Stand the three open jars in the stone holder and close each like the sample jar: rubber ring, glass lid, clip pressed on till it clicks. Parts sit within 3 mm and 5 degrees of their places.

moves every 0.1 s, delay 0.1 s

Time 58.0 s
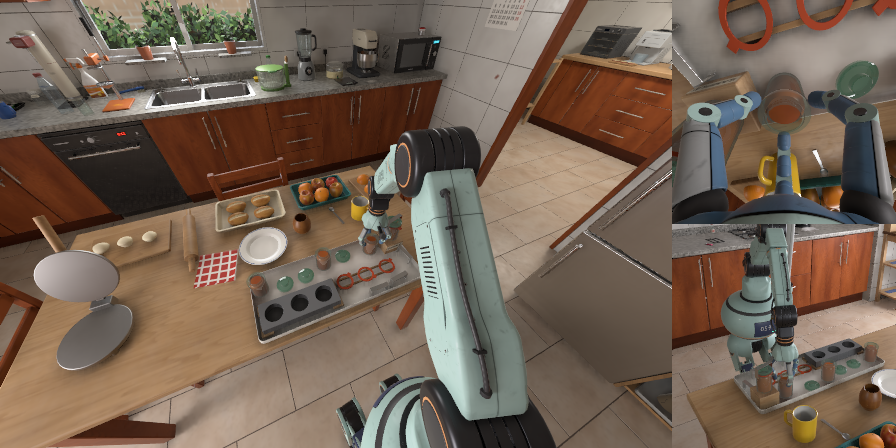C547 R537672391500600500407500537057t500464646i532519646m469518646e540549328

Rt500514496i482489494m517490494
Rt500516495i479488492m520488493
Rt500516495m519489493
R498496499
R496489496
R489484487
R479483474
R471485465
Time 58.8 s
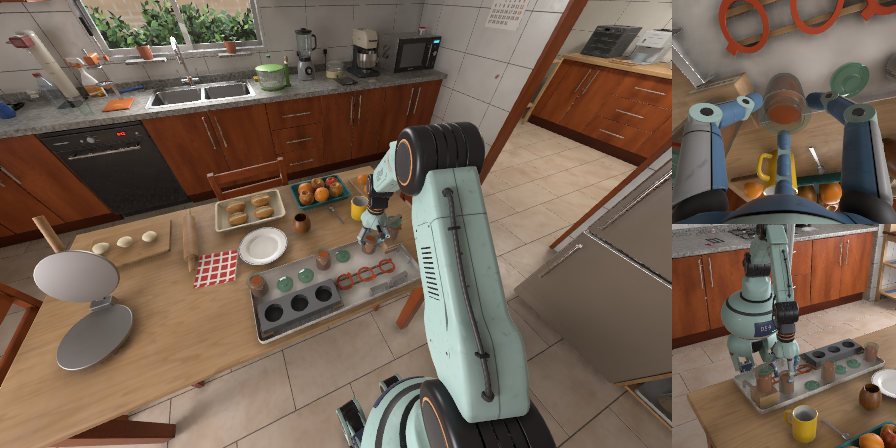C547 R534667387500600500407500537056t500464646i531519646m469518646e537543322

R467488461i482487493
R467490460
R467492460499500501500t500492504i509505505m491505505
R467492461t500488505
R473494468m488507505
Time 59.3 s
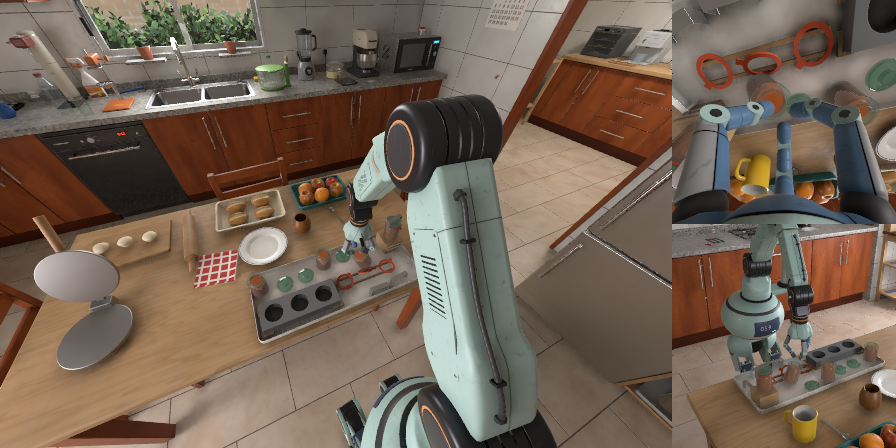C547 R516661366500600501407500537033t500473645i520511644m480512644e529531309

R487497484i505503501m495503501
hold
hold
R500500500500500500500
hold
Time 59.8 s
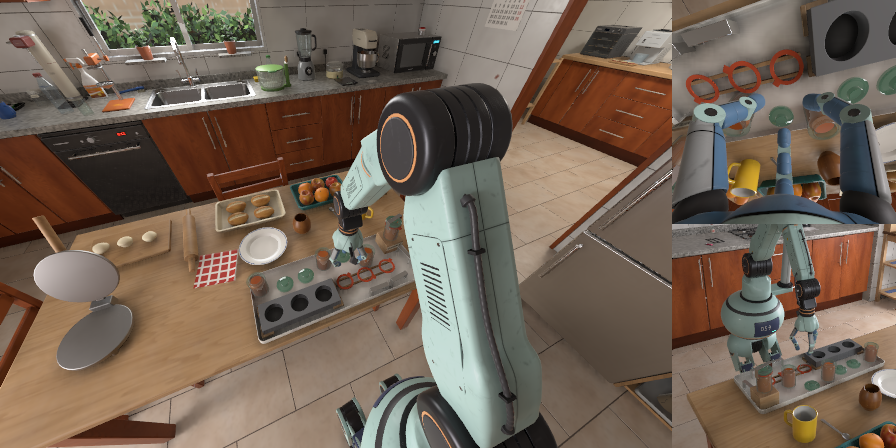C547 R511660359500600500407500537050t500467647i528517646m472516647e528530307

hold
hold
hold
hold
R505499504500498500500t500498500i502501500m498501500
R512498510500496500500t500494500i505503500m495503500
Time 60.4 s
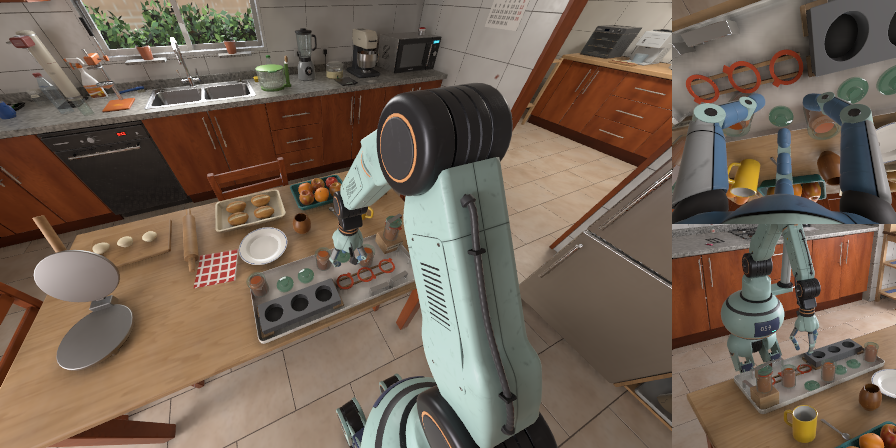C547 R512660360500600501406500535051t500466647i529517646m471517647e529530307

R522500518500492500500t500494500i506503500m494503500
R531503525500489500500
R536506528500488500500t500493500i506504500m494504500
R534508527501488499500t500495500i505503500m495503500
R526510521501490499500t500493500i507504500m493504500
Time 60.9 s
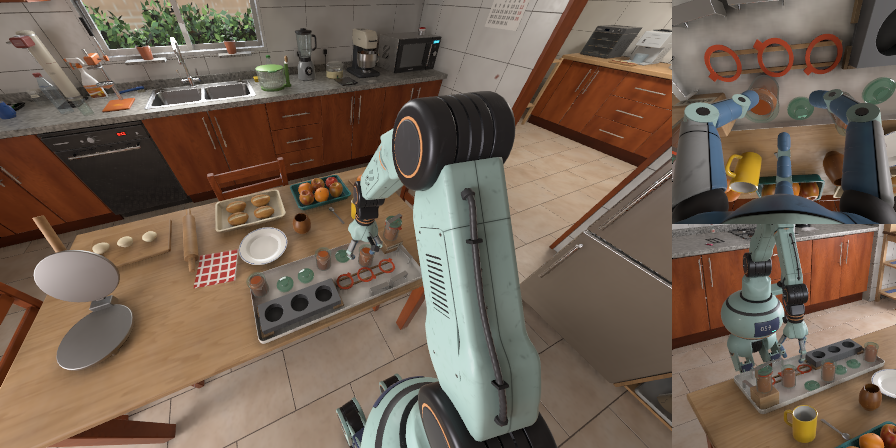C547 R527662372499600500401499517070t500457647i537522647m463521647e535534314

R516510513500494499500t500495500
R507506506
R502502501501499500500
hold
hold
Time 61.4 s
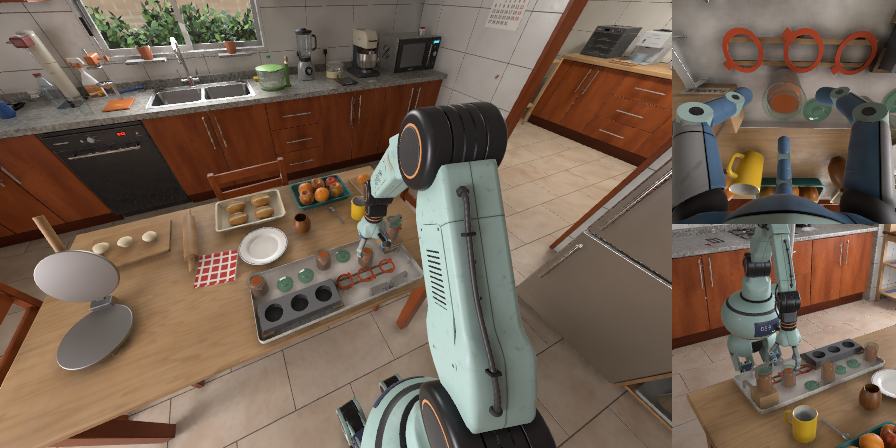C547 R532664376500600501401500511080t500452647i542524646m458524647e537537317

hold
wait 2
R499504501
R499509502
R499512502
R500512500
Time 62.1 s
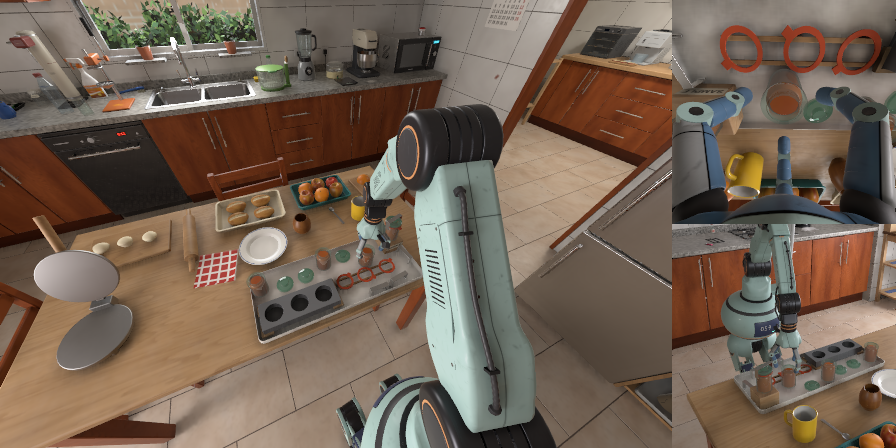C547 R531668376500600501401500511080t500452647i542524646m458524647e537539319

R500510500
R500509500
R500506500
hold
hold
